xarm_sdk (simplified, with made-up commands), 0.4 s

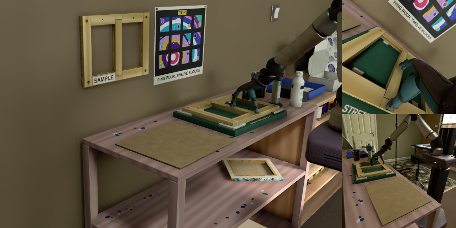R 569 -249 57, 6 -2 -100, 99 -9 6, 96, tips 15 -18 121, 23 106 124, 7 104 126, -10 41 65, -22 39 60. Base. Camera -258 1336 584, 58 -75 -31, -78 -62 3
arm.set_servo_cartesian([568.8, -249.2, 57.2, 176.7, 0.6, 84.7])
arm.set_gripper_position(850)
arm.move_thumb(14.6, -17.6, 120.8)
arm.move_index(23.5, 105.6, 124.2)
arm.move_middle(6.5, 103.5, 125.8)
arm.move_ring(-10.1, 40.7, 65.5)
arm.move_little(-21.7, 39.1, 59.7)
base.move(0.0, 0.0, 0.0)

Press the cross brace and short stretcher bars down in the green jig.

arm.set_servo_cartesian([563.5, -247.7, 68.8, 176.9, 0.0, 84.9])
arm.set_gripper_position(643)
arm.move_thumb(15.0, 5.3, 124.8)
arm.move_index(23.5, 90.6, 125.2)
arm.move_middle(6.4, 91.4, 125.4)
arm.move_ring(-10.1, 40.7, 65.6)
arm.move_little(-21.5, 39.1, 59.7)
